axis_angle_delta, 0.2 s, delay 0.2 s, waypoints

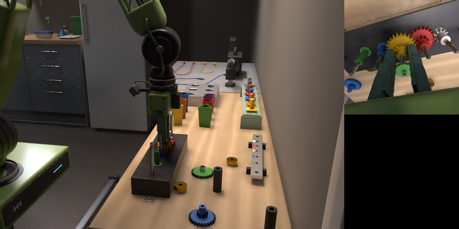R 545 66 77, 0 0 -100, 1 100 0, 21. Base. Camera 718 -699 426, -18 93 -33, 98 19 0

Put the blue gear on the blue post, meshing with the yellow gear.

position: 0.0 -0.2 2.0; rotation: 0.11 0.07 0.99 0.1; gripper: 2.1
base: 0.0 0.0 0.0
